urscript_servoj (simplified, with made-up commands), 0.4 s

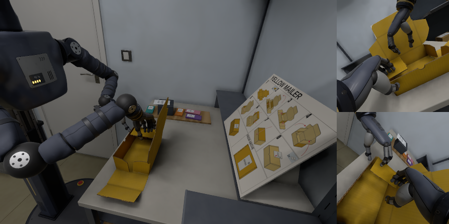R joints 48 12 -52 89 59 -74 -37, 527 56 125, 17 -1 -99, 3 100 0, 45, tips 15 17 124, 21 76 125, 4 77 125, -12 77 121, -28 80 109. L joints 18 54 -68 129 -34 -58 98, 439 139 81, 49 -24 -84, -87 -1 -50, 40, tips 14 -21 124, 21 -75 125, 4 -77 125, -13 -74 122, -27 -75 109. Torso joints 778. Base. Camera 746 -518 564, -16 87 -47, 98 21 4
right: servoj([0.8383, 0.2115, -0.9049, 1.5458, 1.0288, -1.2906, -0.6449])
right: rq_move(136)
right: set_thumb([0.015, 0.017, 0.124])
right: set_index([0.021, 0.076, 0.125])
right: set_middle([0.004, 0.077, 0.125])
right: set_ring([-0.012, 0.077, 0.121])
right: set_little([-0.028, 0.080, 0.109])
left: servoj([0.3067, 0.9506, -1.1886, 2.2521, -0.5858, -1.0104, 1.7036])
left: rq_move(148)
left: set_thumb([0.014, -0.021, 0.124])
left: set_index([0.021, -0.075, 0.125])
left: set_middle([0.004, -0.077, 0.125])
left: set_ring([-0.013, -0.074, 0.122])
left: set_little([-0.027, -0.075, 0.109])
set_torso([0.778])
set_base([0.000, 0.000, 0.0000])

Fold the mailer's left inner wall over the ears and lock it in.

right: servoj([0.8790, 0.0483, -0.9758, 1.4014, 0.9521, -1.2105, -0.6901])
right: rq_move(115)
right: set_thumb([0.015, 0.012, 0.124])
right: set_index([0.021, 0.081, 0.125])
right: set_middle([0.004, 0.081, 0.125])
right: set_ring([-0.012, 0.082, 0.122])
right: set_little([-0.028, 0.083, 0.109])
left: servoj([0.3084, 0.9485, -1.1896, 2.2416, -0.5730, -1.0043, 1.7061])
left: rq_move(150)
left: set_thumb([0.014, -0.020, 0.124])
left: set_index([0.021, -0.076, 0.125])
left: set_middle([0.004, -0.075, 0.125])
left: set_ring([-0.013, -0.073, 0.122])
set_base([0.000, 0.000, -0.0001])
